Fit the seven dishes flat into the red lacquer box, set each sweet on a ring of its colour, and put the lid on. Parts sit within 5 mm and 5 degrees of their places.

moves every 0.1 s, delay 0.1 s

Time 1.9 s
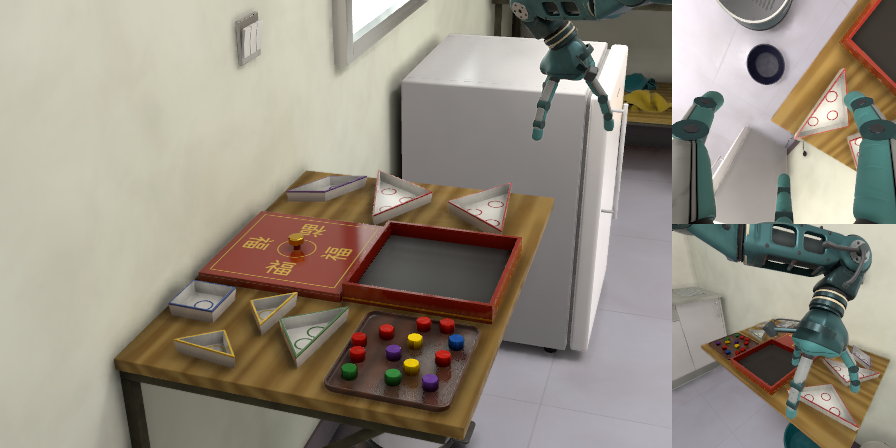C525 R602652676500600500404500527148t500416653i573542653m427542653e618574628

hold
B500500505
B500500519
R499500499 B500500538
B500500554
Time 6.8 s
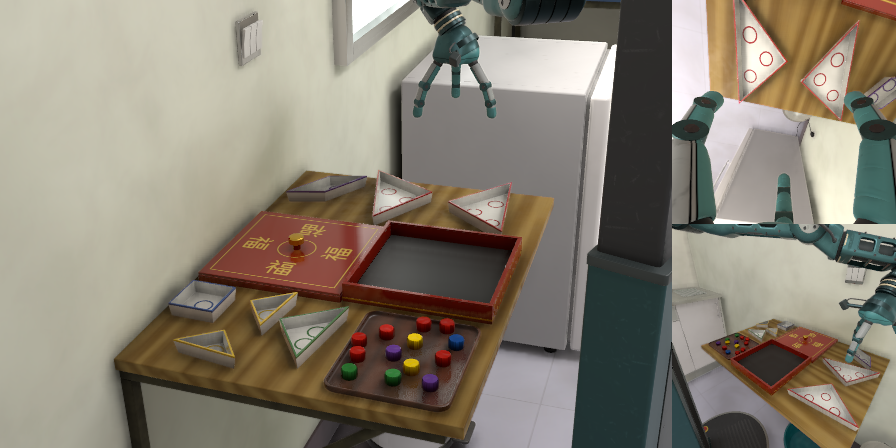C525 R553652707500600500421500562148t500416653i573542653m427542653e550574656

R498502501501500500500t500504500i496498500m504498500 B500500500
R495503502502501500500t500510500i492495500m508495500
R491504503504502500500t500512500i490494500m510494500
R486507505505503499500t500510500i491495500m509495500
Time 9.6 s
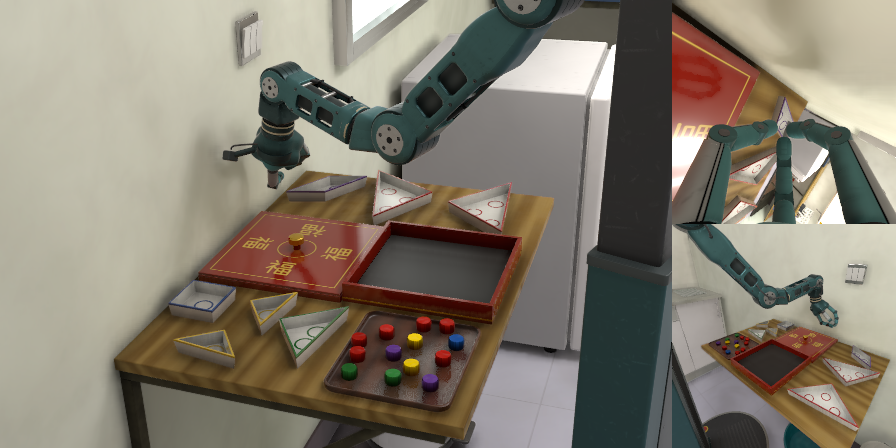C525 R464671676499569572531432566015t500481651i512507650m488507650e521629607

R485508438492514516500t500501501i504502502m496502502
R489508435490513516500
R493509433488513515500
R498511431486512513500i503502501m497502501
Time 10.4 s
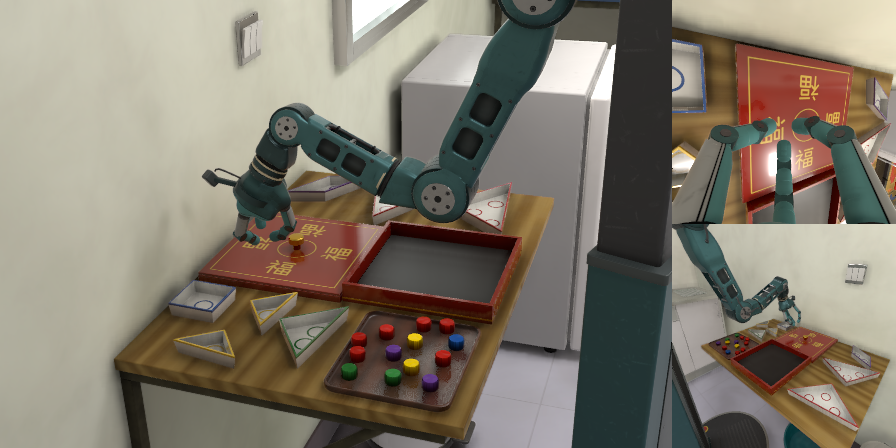C525 R459680619492588546574475562023t500481653i517510653m483510653e535644584

R514503435481509506500
R517504441482508504500
R520508447483506501500
R522511453485505498500
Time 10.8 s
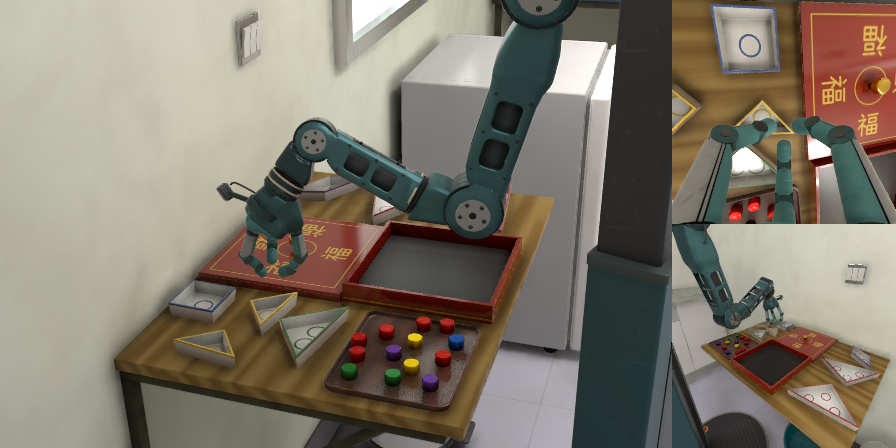C525 R466681592489597523583496556023t500481653i517510653m483510653e546648577

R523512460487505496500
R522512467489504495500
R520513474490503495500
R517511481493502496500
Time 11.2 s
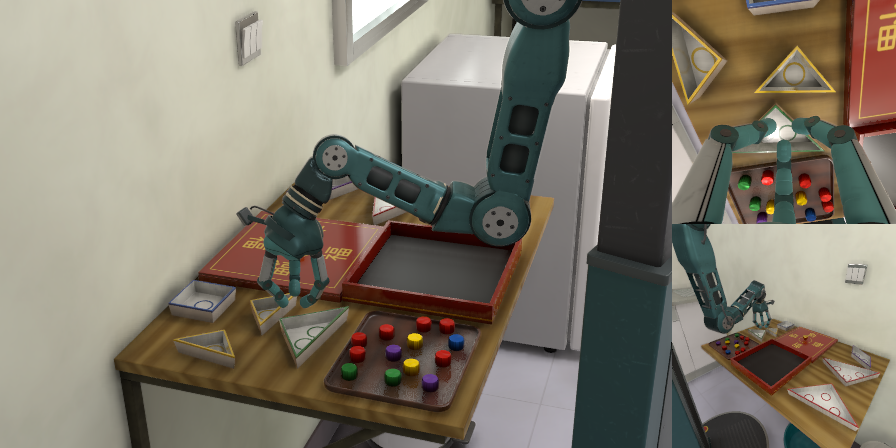C525 R475686576495600506586501551023t500481653i517510653m483510653e555650574

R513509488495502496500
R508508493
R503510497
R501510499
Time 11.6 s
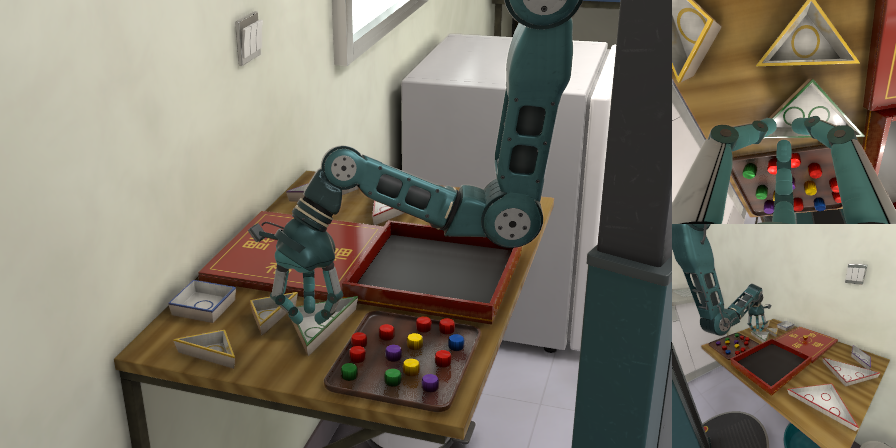C525 R480690571500600500587500549023t500481653i517510653m483510653e559650573

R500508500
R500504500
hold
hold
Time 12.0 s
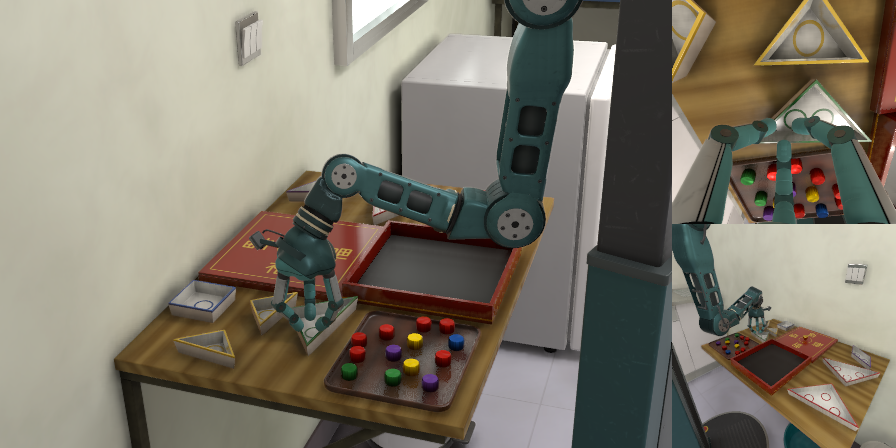C525 R480693571500600500587500549023t500481653i517510653m483510653e560650573

hold
R502496504
R504492508
R507492514
R509496518
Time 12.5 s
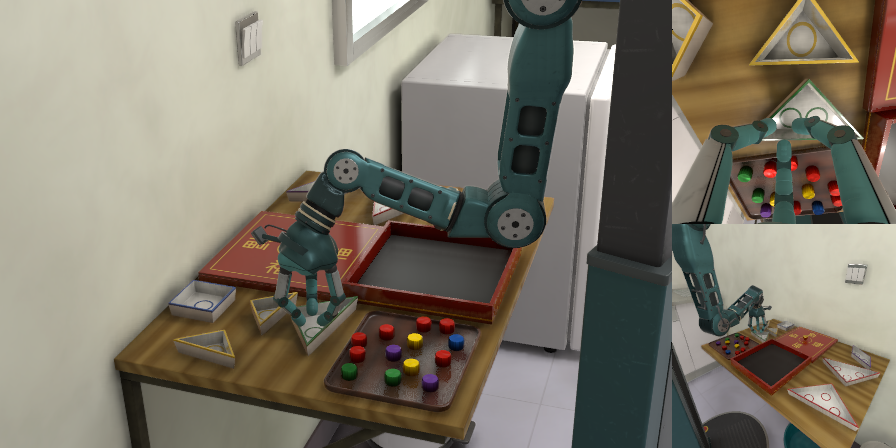C525 R481691573500600500587500549023t500481653i517510653m483510653e560650573

R508502516
R505506511500499499500
R502507506
R500505502500500500500
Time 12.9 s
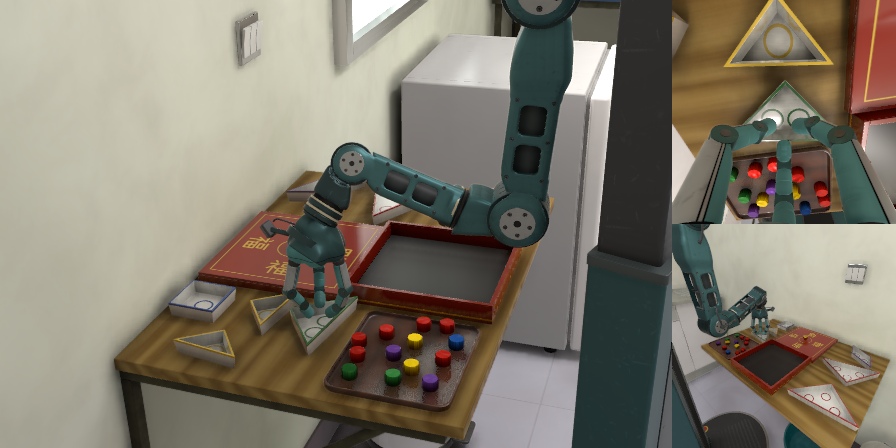C525 R484692578500600500587500550023t500481653i517510653m483510653e562650573

R500503500
hold
hold
hold
R510507498500498500500
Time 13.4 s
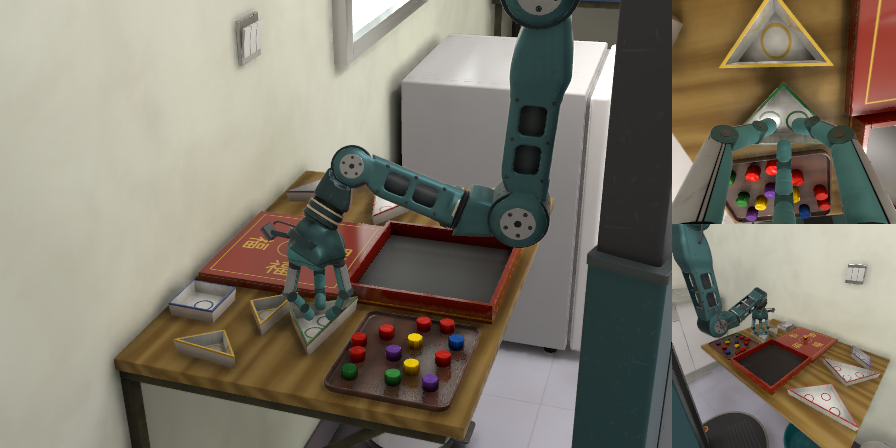C525 R484693579500600500587500550023t500481653i517510653m483510653e562650573

R518513496500497500500
R517516497
R510516500500499499500m492505505
R503514503m489507507
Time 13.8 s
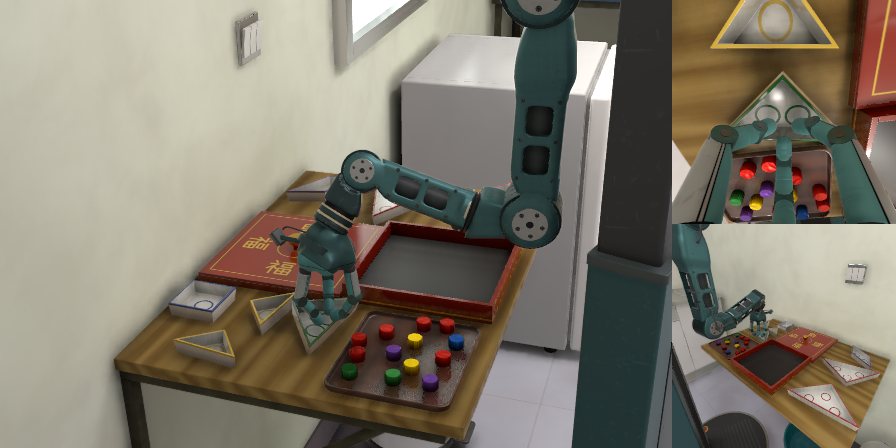C525 R488695577499600499586501552016t500481653i517510653m491505647e567650572

Rm486508509
R500512504m483510510
Ri503501501m481511512
R501511503m480512512
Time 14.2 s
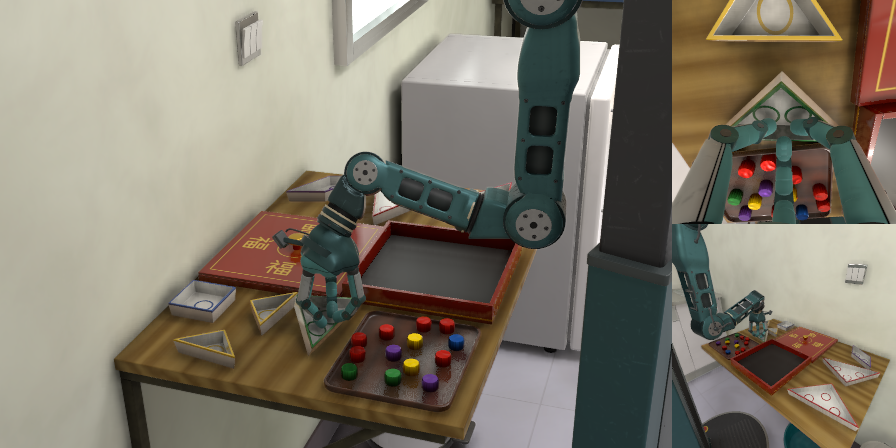C525 R489696577499600499585501552014t500480653i515509652m492505646e567650572

R501506502i504502501m478513513
R501501501i505503501m476514512
R500497500m474515511
R501495500500501499500i508504502m474515509
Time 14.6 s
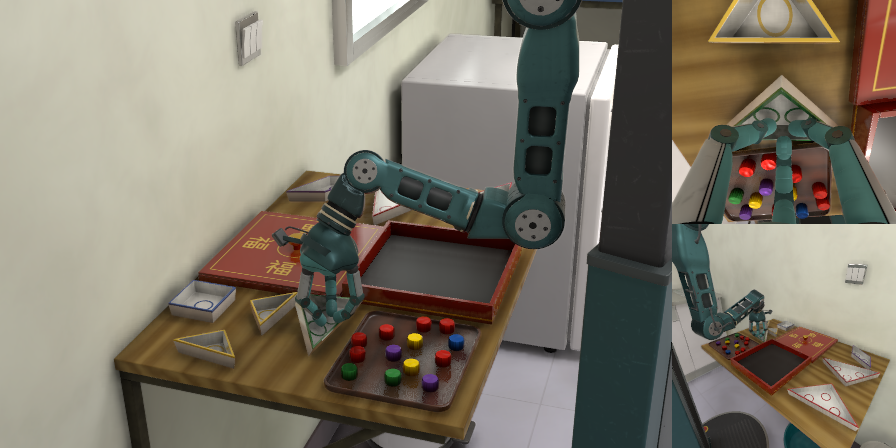C525 R489695577500600500586501552015t500480653i513507651m489506650e567650572

R501493499i508505503m475514507
R501493498500500500500i507504503
R500496498i504502502m492505501
R499498499i498499500m512493496
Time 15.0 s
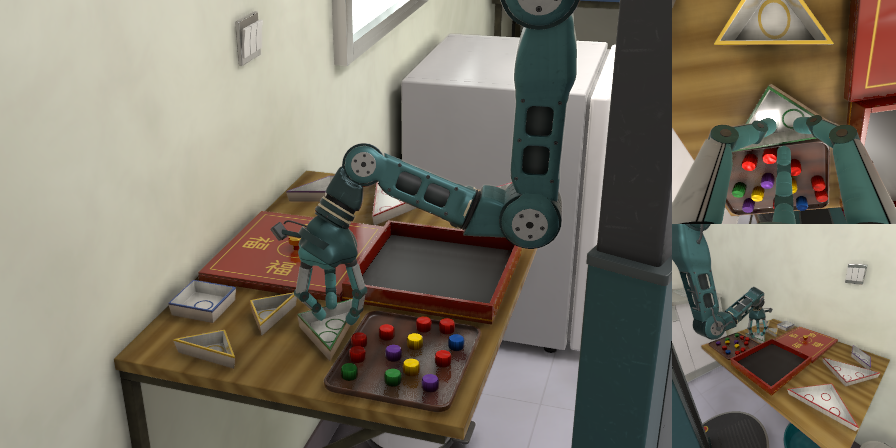C525 R489692577500600500586500551038t500480653i520512653m466519659e566650572

Ri496498499m517490494
Rm515492495
R500500500500499500500t500501500i496498499m509495497
R503500498500495500500t500504499i495497498m508495497
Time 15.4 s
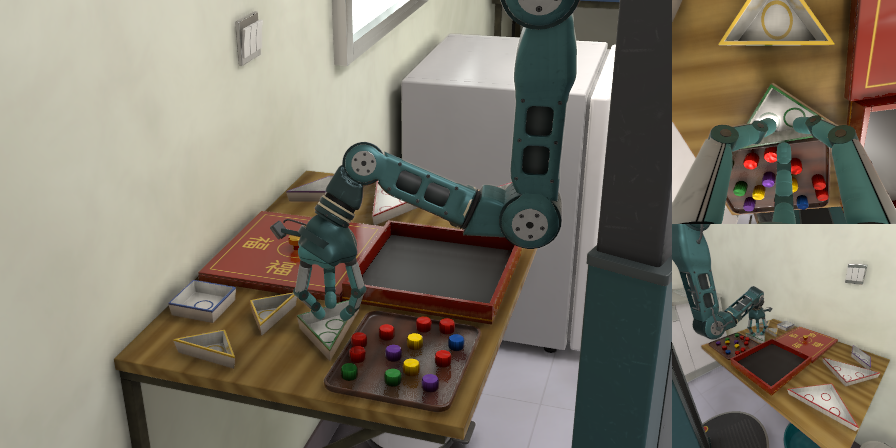C525 R488691576500600500586500551026t500480653i518510653m479512654e566650572

R507501496500491500500t500501500i498499500m503498499
R509502494500488500500
R509502494500488500500
R506501496500491500500
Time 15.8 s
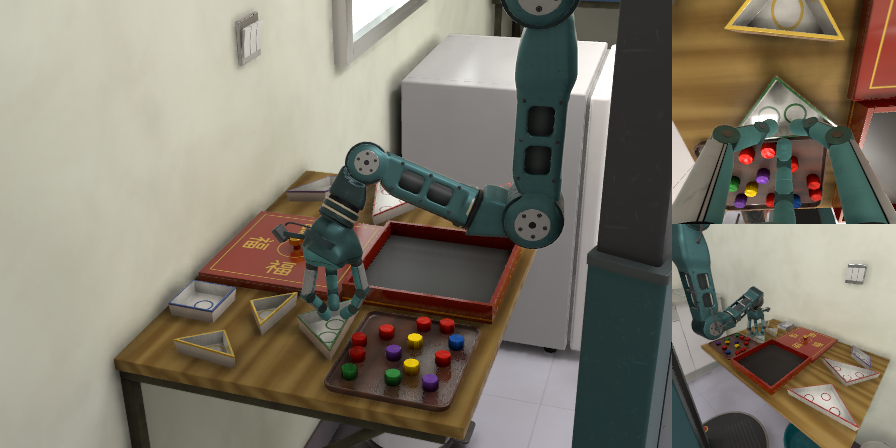C525 R491692575500600500580500560018t500482652i515509653m485509652e567650572

R503500498500495500500
R501500499
hold
hold
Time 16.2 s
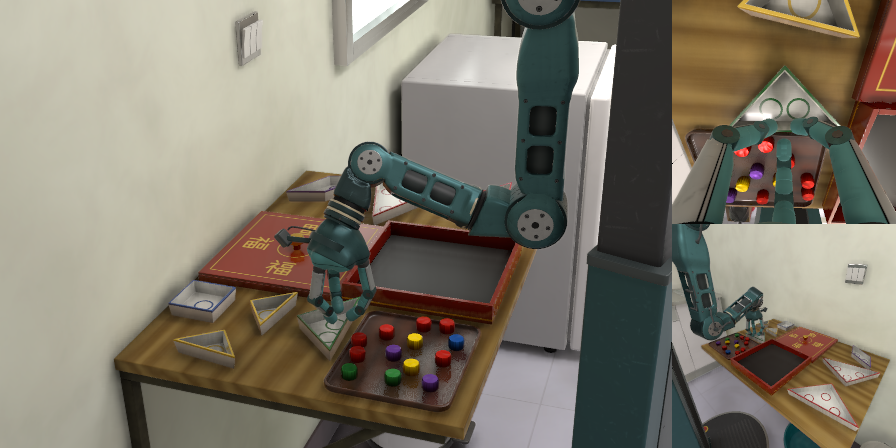C525 R492692574500600500574500567019t500482653i516509653m485509652e568650572

hold
R501506501
R502512501
R502514500
R500511500
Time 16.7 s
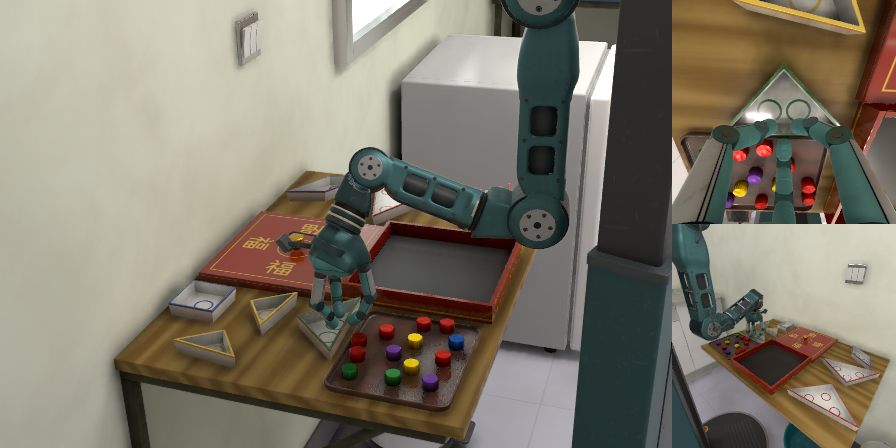C525 R493695574500600500574500567019t500482653i516509653m485509652e569650571

R500506500
hold
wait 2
Rt500505500i495497499m504498500
hold
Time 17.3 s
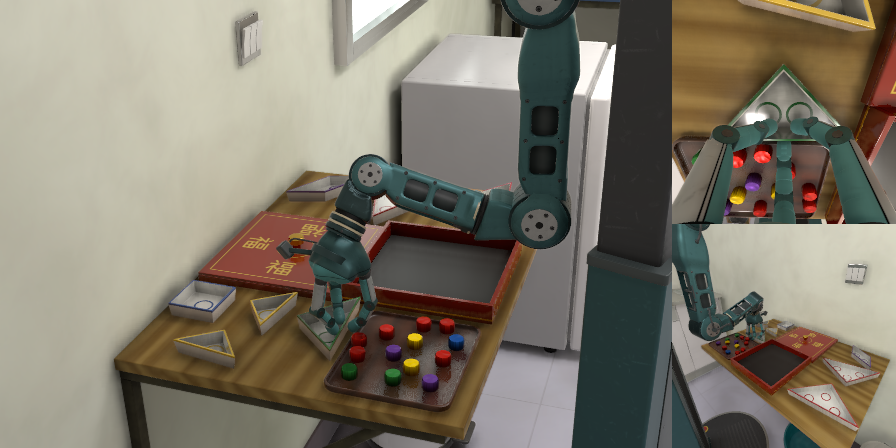C525 R493697574500600500574500567019t500482653i516509653m485509652e570650571

Rt500505500i495497500m504498500
Rt500505500i496498500m504498500
Rt500505500i496498500m504497500
Rt500505500i495497500m500500499
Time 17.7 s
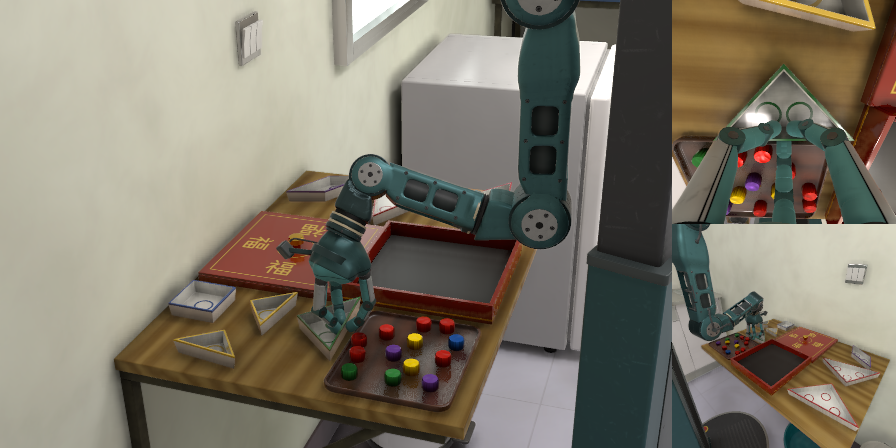C525 R493697574500600500574500567009t500488653i510506653m488507653e570650571

Rt500506500i495497500
Rt500504499i496498499m502499499
Rt500510494i487492491m517490491
Rt500520486i475485478m529483480
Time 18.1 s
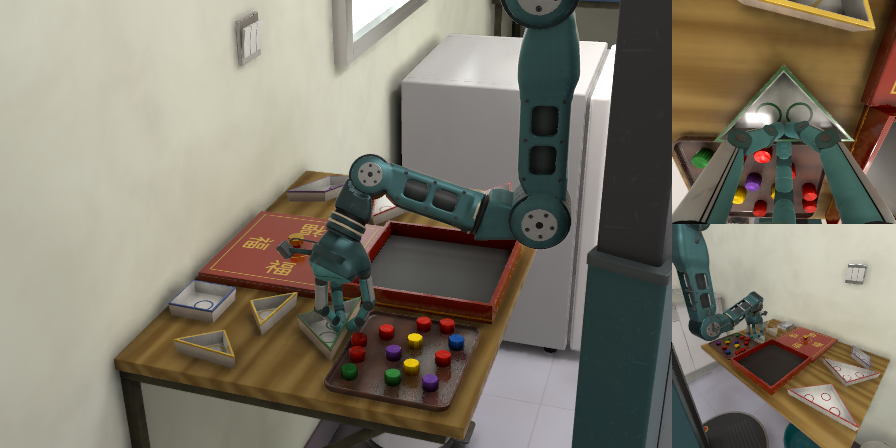C525 R493697574500600500574500567004t500492653i507504654m487507653e570650571

Rt500524483i471483474m532482475
Rt500519487i476486480m526485480
Rt500518488m526485481
hold
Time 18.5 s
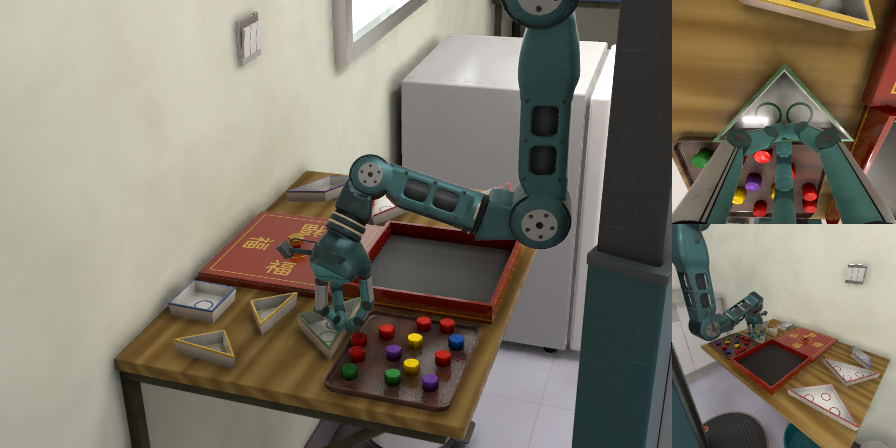C525 R493697574500600500574500567000t500494651i506503652m490506652e570650571

hold
R500490500
R500479500
R500466502i477487481
R503460507500502500500
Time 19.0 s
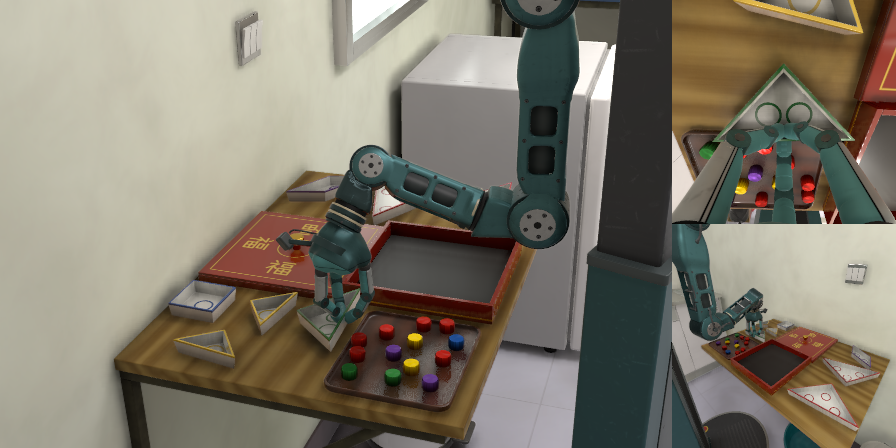C525 R493692574500600500574500567000t500494651i506503652m490506652e569650571

R510468520500507500500t500521486i474485477m529483477
R518482536499513499500t500523484i471483474m532482474
R526494551499518499500t500526481i469482470m534480470
R530498560500522500500
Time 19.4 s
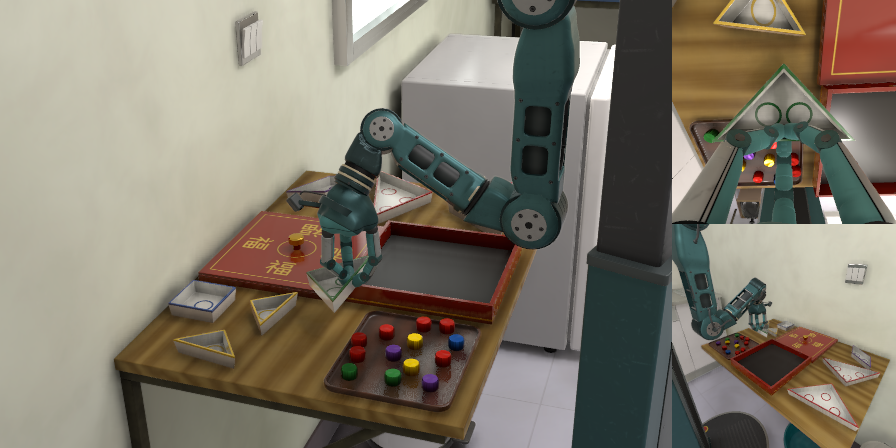C525 R498680584500600499582501557000t500494651i505503652m491505652e567650571

R532500563501523500500
R532500564501523499500
R532501565501523499500
R532501565501524499500
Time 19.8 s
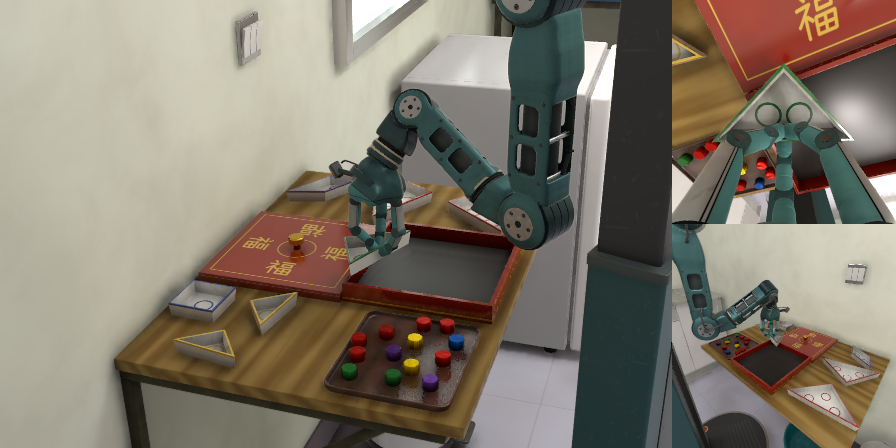C525 R511680610500600499596501528000t500494651i505503651m491505652e568650570

R531501564501523499500
R529501560501521499500
R523505546501516499500
R515509530501511500500
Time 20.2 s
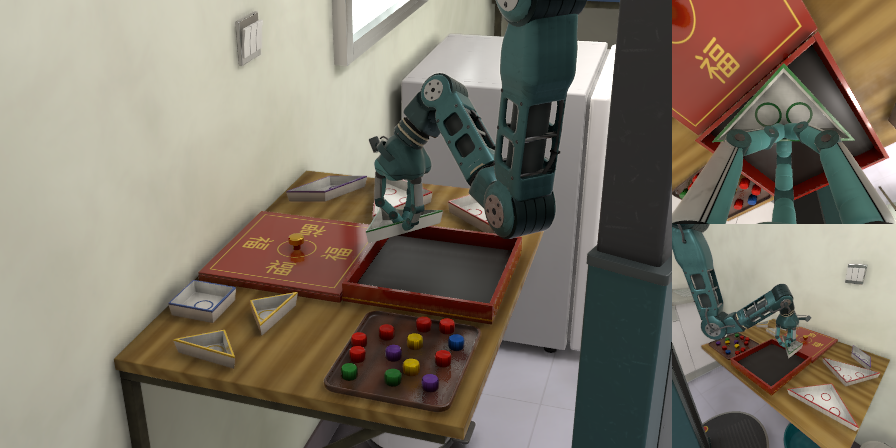C525 R523681635500600499600500497000t500494651i505503651m491505652e563650578

R507508515
R502504505501502499500
hold
R499500499501500500500
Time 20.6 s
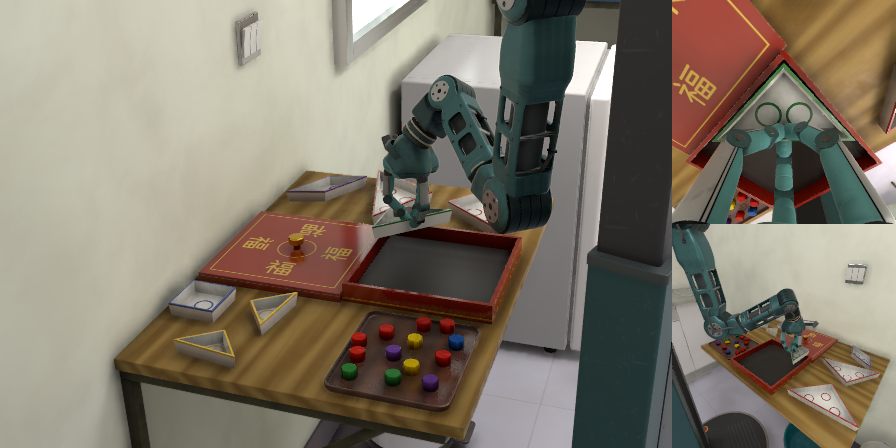C525 R526684641500600499600500490000t500494651i505503651m491505652e562650581

R500500500
hold
R500501500
R500509499
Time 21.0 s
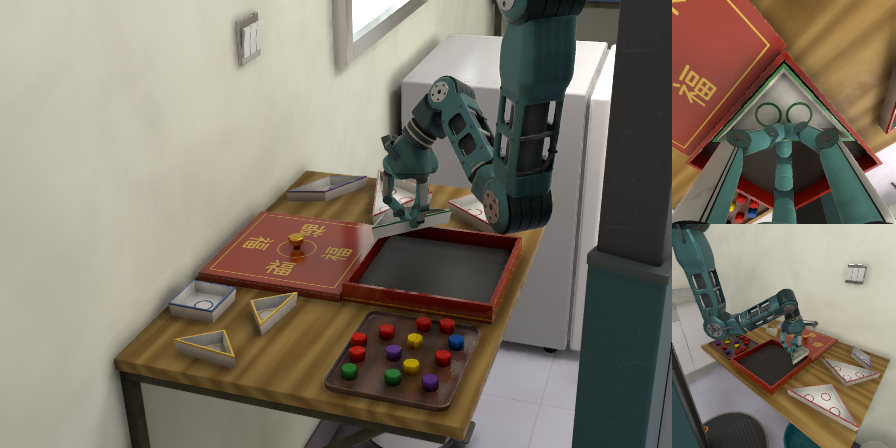C525 R526684641500600500600500490000t500494651i505503651m491505652e563650581

R500518498
R500522499
R500521500
R500516500
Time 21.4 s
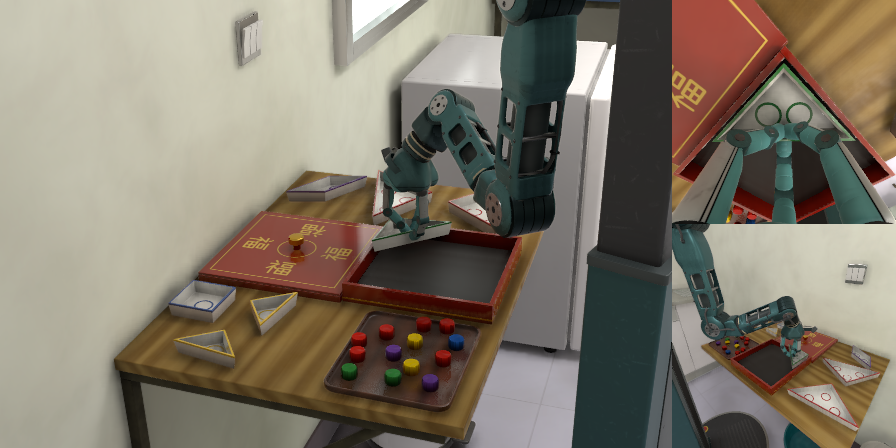C525 R526691640500600500600500490000t500494651i505503651m491505652e563650578

R500510500
R499505501
R499503502
R499502502
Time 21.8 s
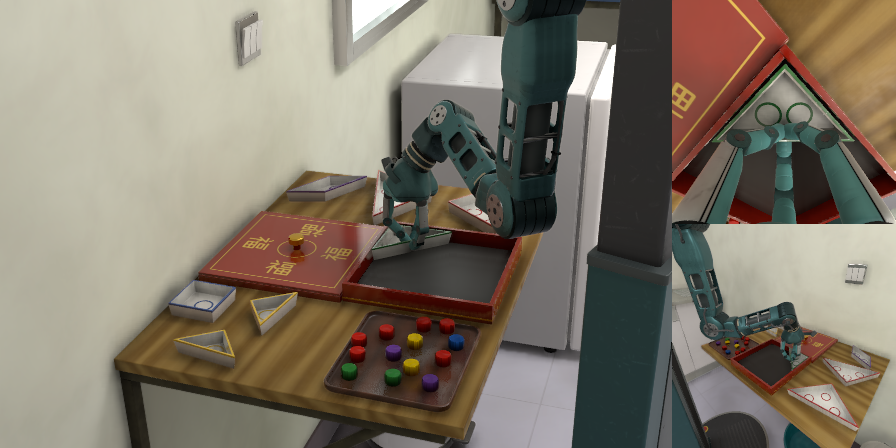C525 R526695640500600500600500491000t500494651i505503651m490506652e564650577

hold
R500501501
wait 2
Rt500525482i469482471
Rt500517488i477487480m526485480
Rt500501497i494497494m509495494
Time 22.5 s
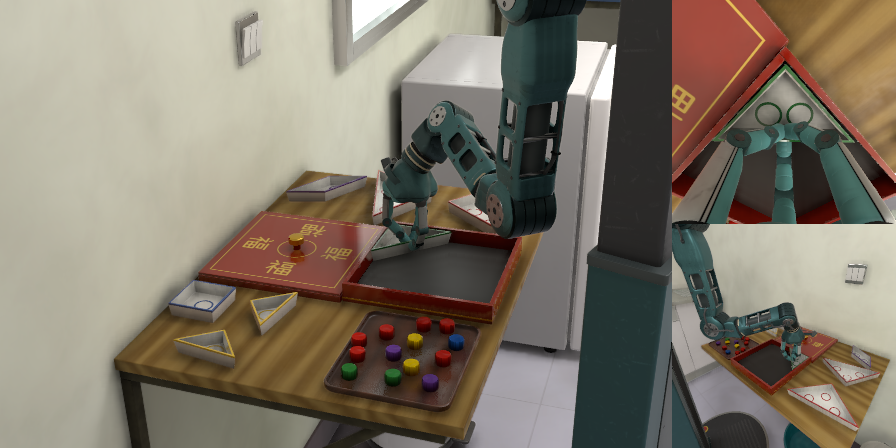C525 R525695641500600500600500491000t500494651i505503651m490506652e563650578

Rt500490501i508505501m496502500
Rt500489501i509505501m495503500
Rt500490502i509505502m494503501
Rt500495501
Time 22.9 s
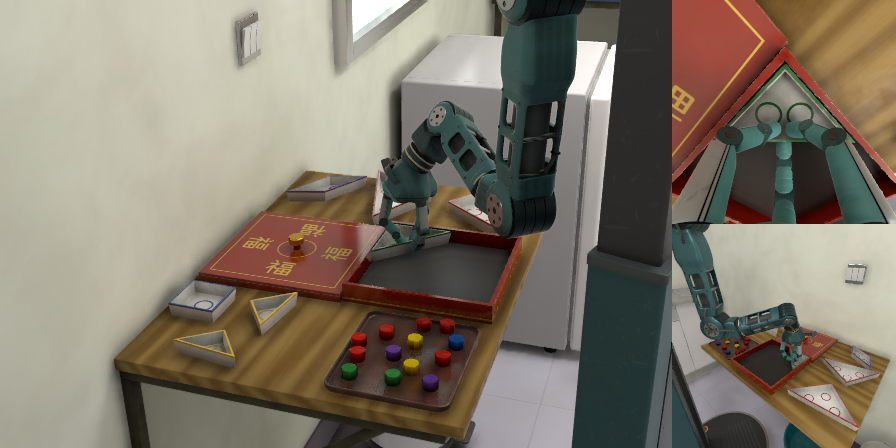C525 R525695641500600500600500490013t500485652i512507652m487508652e563650578

Rt500499501m499501501
hold
Rt500501500
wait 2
R500490500t500498500i502501500m498501500
R499480501500501500500
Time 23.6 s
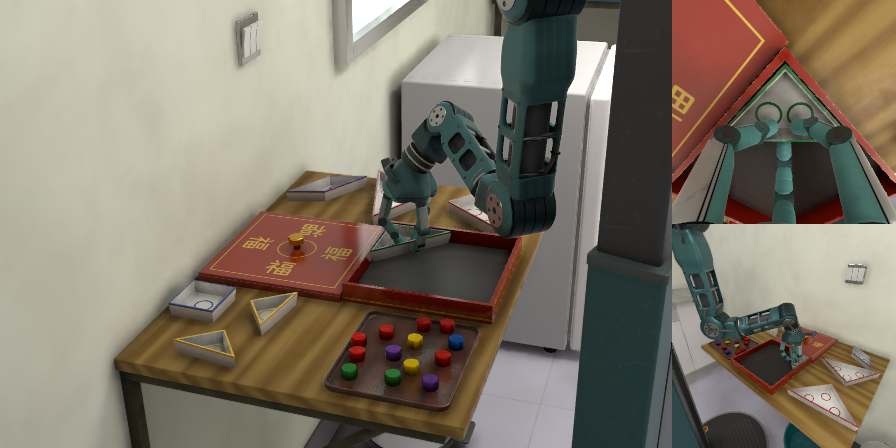C525 R525695641500600500600500490019t500483652i516509653m485509653e563650578

R497472506500502500500
R493472514500505500500t500499500
R485481532500510500500
R478492547500515500500
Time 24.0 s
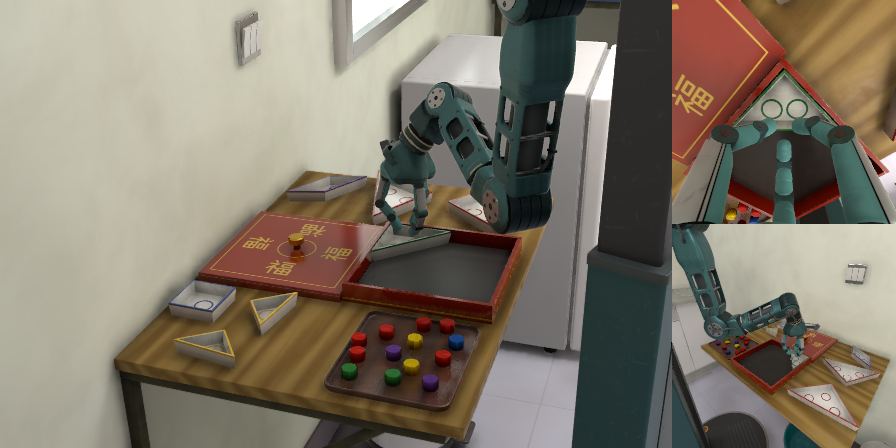C525 R524685644500600500599500487023t500481653i517510653m483510653e562650582

R473497558500518500500
R471495562500519500500
R470492563500520500500
R470490563501520500500
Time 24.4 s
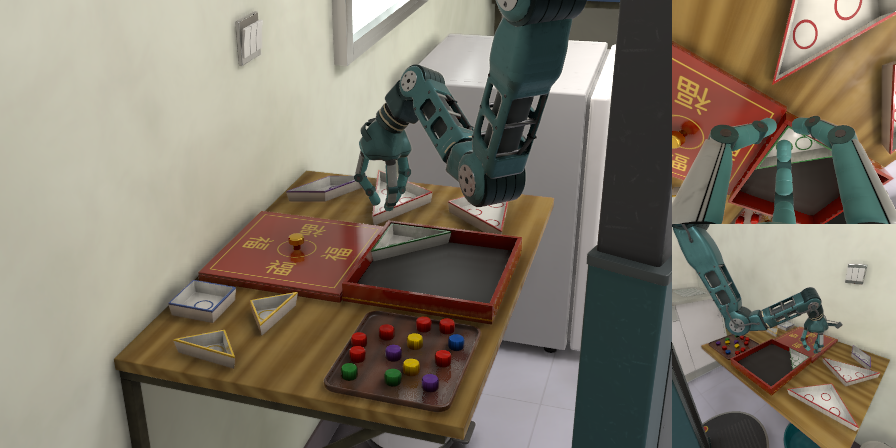C525 R514683665500600499593500464023t500480653i517510653m483510653e554645601

R470487564501520500500
R471484563501520500500
R473482558501519500500
R475482553502517500500
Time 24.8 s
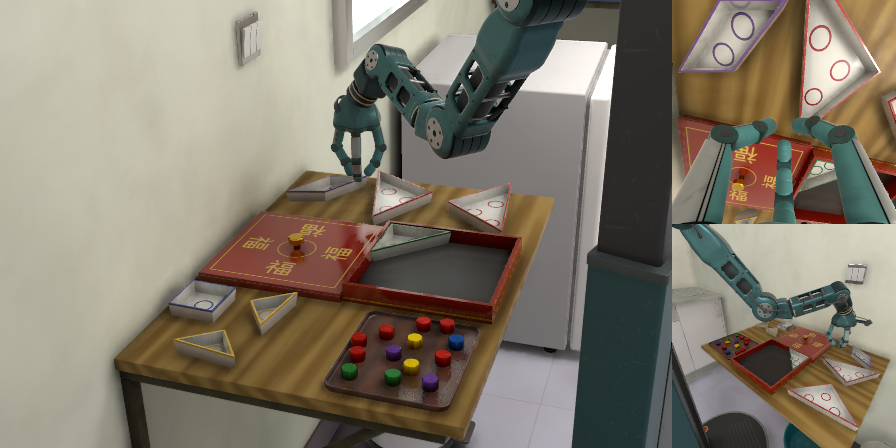C525 R501678691500600499580499439023t500480653i517510653m483510653e542631622

R480483543502513500500
R486486531501510500500
R492492518501506500500
hold
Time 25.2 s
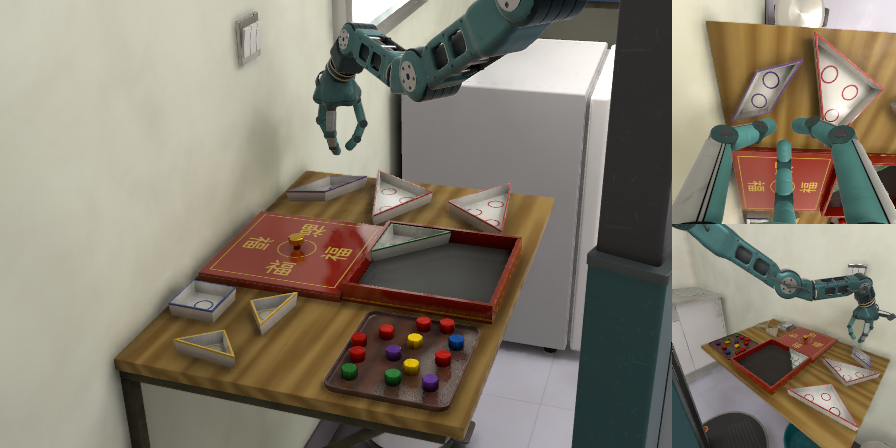C525 R493671709501600499566499425023t500480653i517510653m483510653e533611637

R499500501
R500500500
hold
hold
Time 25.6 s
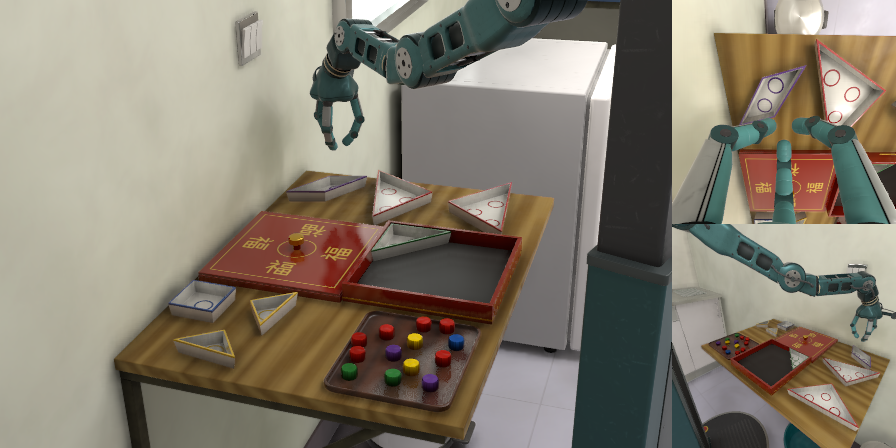C525 R492670711501600500564500424023t500480653i517510653m483510653e532608638

R500503500
R500509500e500509500
R500517500e500519500
R500525500e500525500
R500528500e500524500
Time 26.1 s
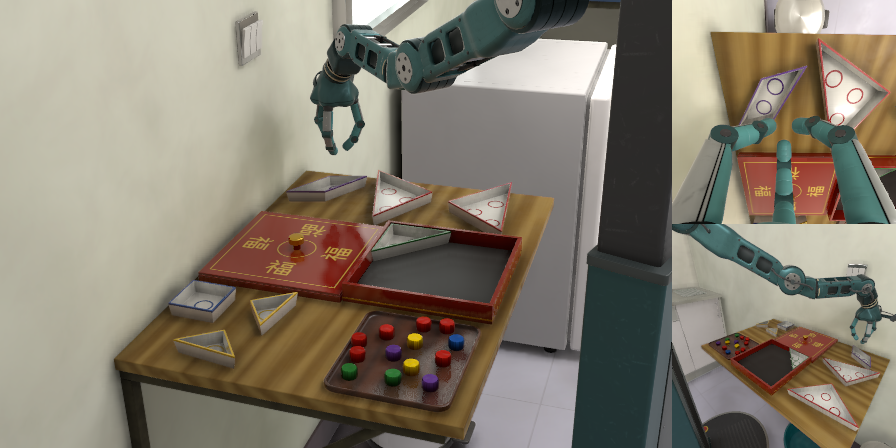C525 R492674711500600500565500424023t500480653i517510653m483510653e532612638

R500527500e500522500
R500524500e500522500
R500522500e500522500
R500519500e500523500
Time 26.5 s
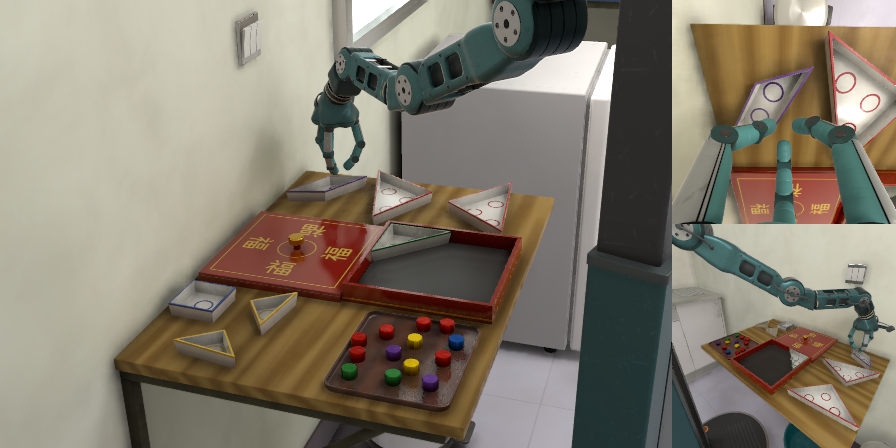C525 R492685711501600500564500424023t500480653i517510653m483510653e532621638

R500513500e501521499
hold
hold
hold
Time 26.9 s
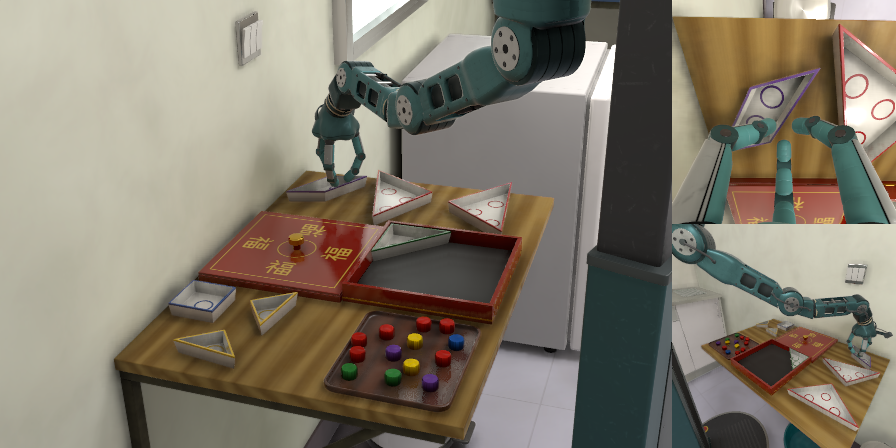C525 R492691711500600500565500424023t500480653i517510653m483510653e532629638

hold
hold
R499503500
R499504500
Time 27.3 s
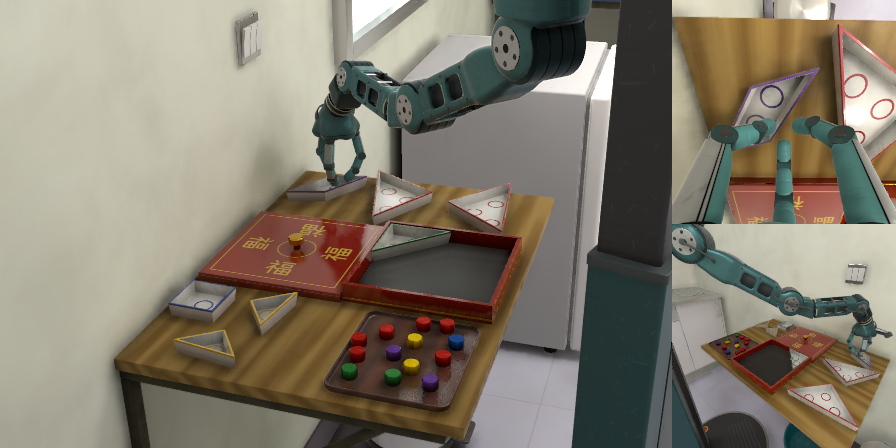C525 R492690711500600500564500424023t500480653i517510653m483510653e532629638

hold
hold
hold
R501509500
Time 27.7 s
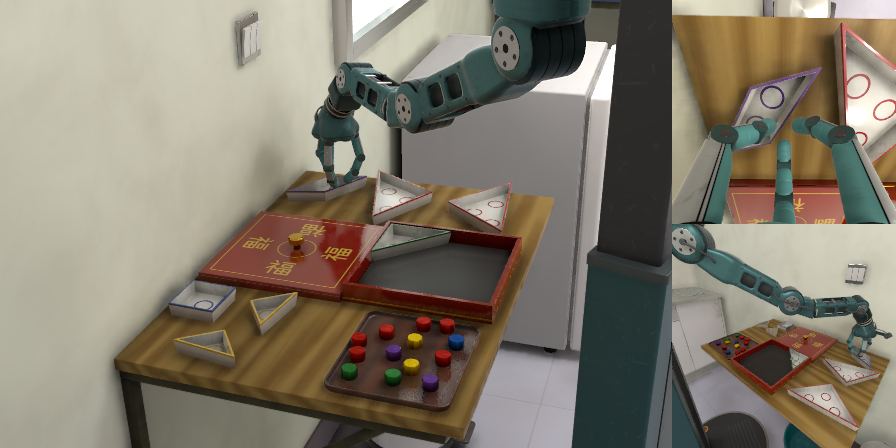C525 R492691711501600500565500424023t500480653i517510653m483510653e532628638

R501516500
R501517499
R500511500
R500506500
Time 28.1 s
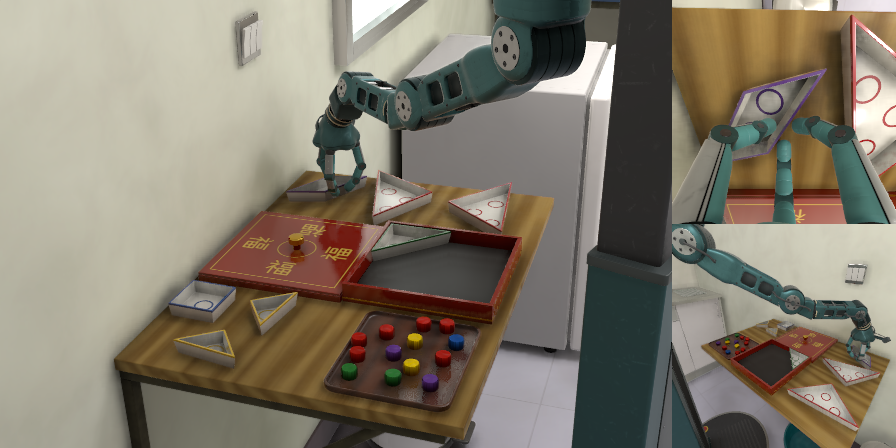C525 R492697711501600500564499424023t500480653i517510653m483510653e532627639

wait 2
R500500500
Rt500503500i497498500m504498499
Rt500505500i495497500m506497500
Rt500505500
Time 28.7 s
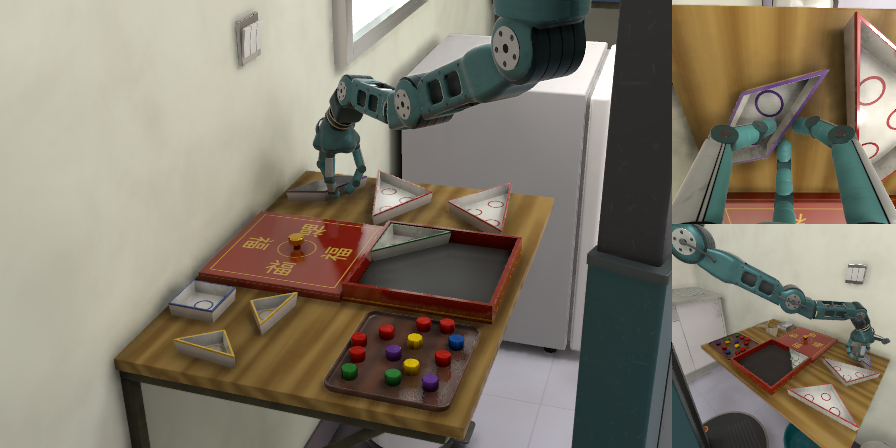C525 R492698711501600500565500424022t500481653i517510653m483510653e532626639

R500500500500501501500t500505500i495497500m505497500
Rt500505500i495497500m505497500
R500500500500500500500t500505500i495497500m506497500
Rt500500499i495497500m505497500
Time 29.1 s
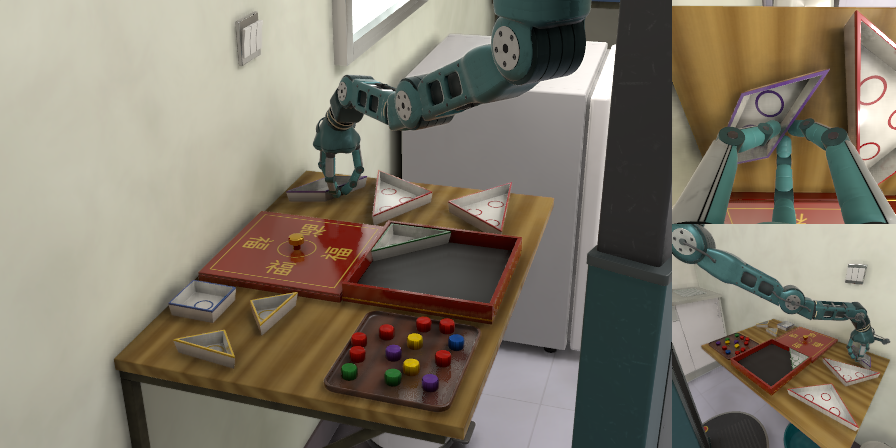C525 R492698711500600500564500423009t500487653i511506653m489506653e532627639

Rt500499499i494497499m506497499
Rt500503499i497498499m504498498
Rt500515493i486492490m515491489
Rt500525486i474485478m527484477
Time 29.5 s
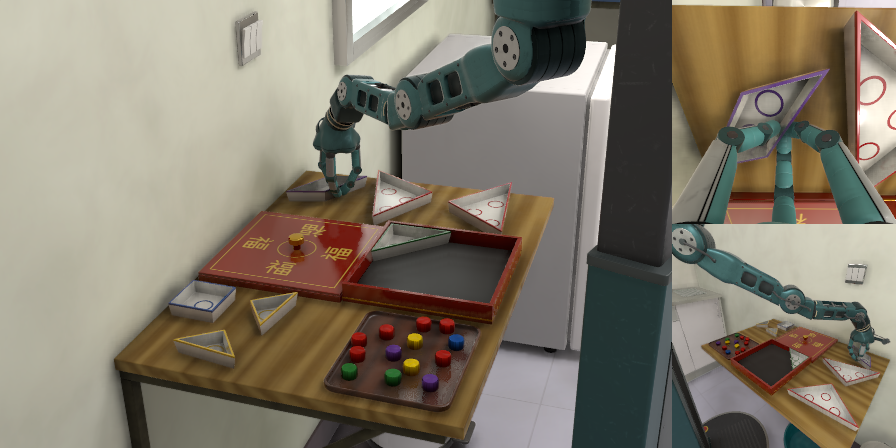C525 R492698711500600500564500423004t500486653i507504653m493504654e532627639

Rt500530480i467481468m534480467
hold
Ri469482471m533481469
hold
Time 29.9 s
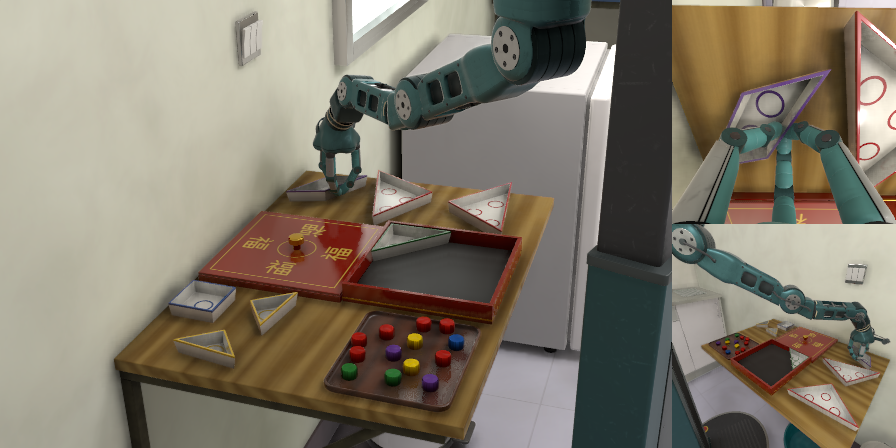C525 R492698711500600500564500423000t500489652i506503651m495503652e532627639

hold
R500491500
R500481500
R501469498
R502463494500499500500
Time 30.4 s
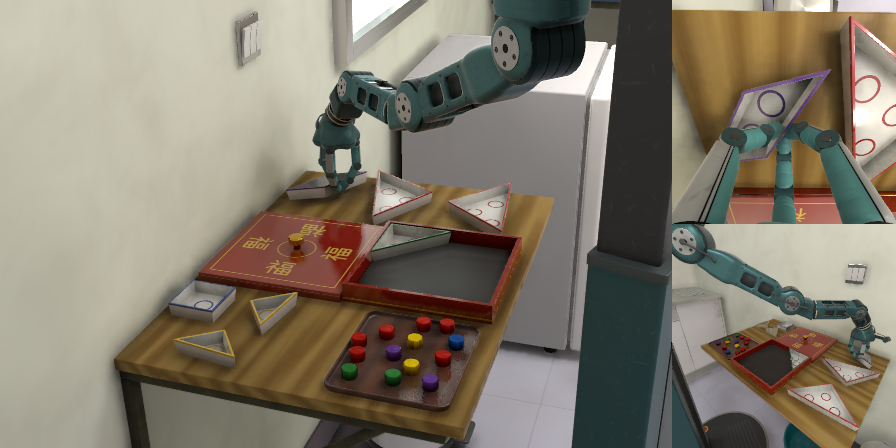C525 R492694711500600500564500423000t500489652i506503651m495503652e532628639

R505469481500497500500
R509482467500495500500
R513493452499492500500
R516497444499491500500
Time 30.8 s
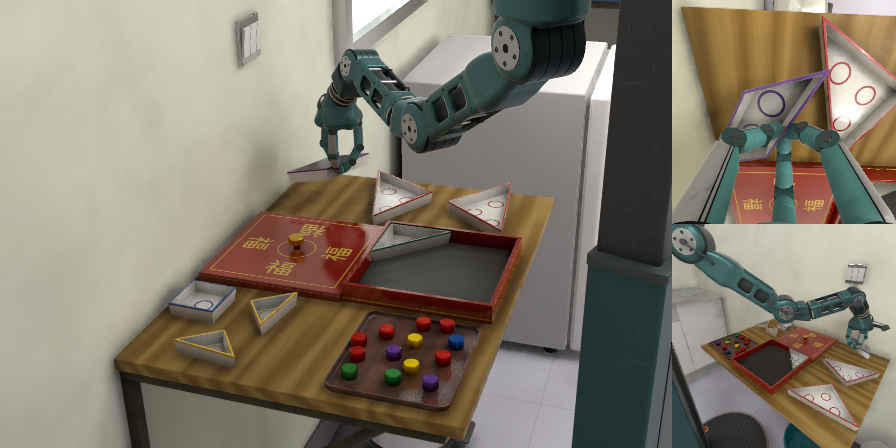C525 R494683704500600501567501426000t500489652i506503651m495503652e535638632

R518500439499490500500
R518501436500490500500
R518501435499489500500
R519501434499489499500
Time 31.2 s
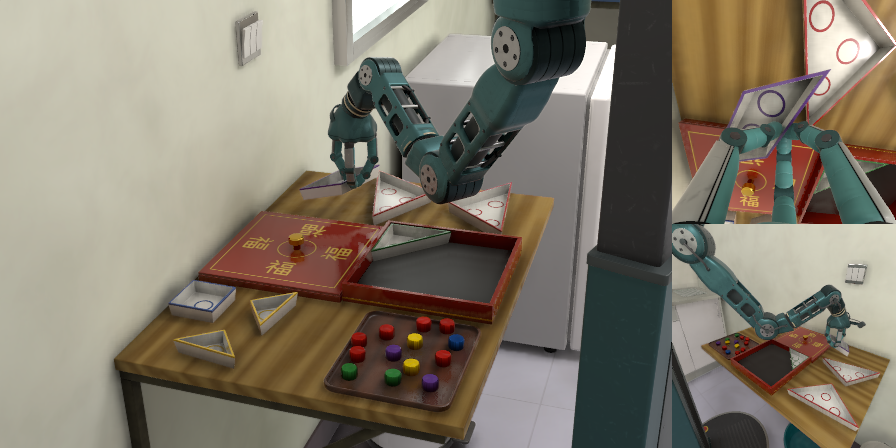C525 R501682680499600501576501435000t500489652i506503651m495503652e542655616

R519500434499489499500
R518501434499489500500
R518501435499489500500
R519501435499489500500i469482471
